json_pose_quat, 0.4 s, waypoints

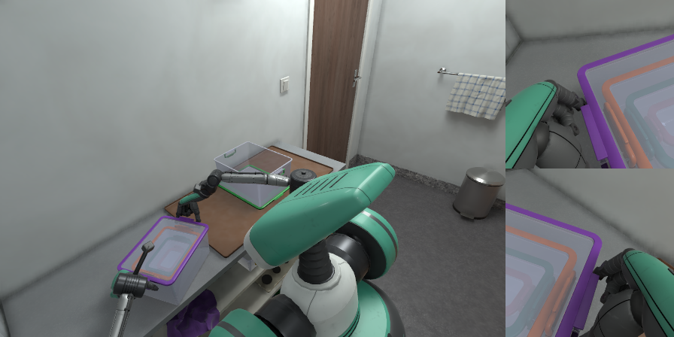R 664 -22 112, -18 38 -91, 91 42 -1, 61, tips 16 -6 124, 15 96 127, 7 44 74, -10 41 66, -22 39 60. L 541 237 112, 18 -39 -90, -90 -43 1, 60, tips 15 5 124, 15 -97 126, 6 -43 74, -10 -40 66, -22 -39 59. Base. Camera -121 344 866, 61 -58 -54, -71 -70 -6
{"right": {"position": [0.664, -0.022, 0.112], "rotation": [0.183, -0.526, -0.822, -0.114], "gripper": 0.061, "thumb": [0.016, -0.006, 0.124], "index": [0.015, 0.096, 0.127], "middle": [0.007, 0.044, 0.074], "ring": [-0.010, 0.041, 0.066], "little": [-0.022, 0.039, 0.060]}, "left": {"position": [0.541, 0.237, 0.112], "rotation": [0.121, 0.824, -0.522, 0.183], "gripper": 0.060, "thumb": [0.015, 0.005, 0.124], "index": [0.015, -0.097, 0.126], "middle": [0.006, -0.043, 0.074], "ring": [-0.010, -0.040, 0.066], "little": [-0.022, -0.039, 0.059]}, "base": [0.000, 0.000, 0.000]}

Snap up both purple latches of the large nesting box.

{"right": {"gripper": 0.043, "thumb": [0.015, 0.003, 0.126], "index": [0.015, 0.095, 0.127], "middle": [0.007, 0.044, 0.071], "ring": [-0.010, 0.041, 0.063], "little": [-0.021, 0.040, 0.057]}, "left": {"position": [0.540, 0.237, 0.112], "gripper": 0.043, "thumb": [0.015, -0.003, 0.126], "index": [0.015, -0.094, 0.127], "middle": [0.006, -0.043, 0.071], "ring": [-0.010, -0.040, 0.063], "little": [-0.021, -0.039, 0.056]}}
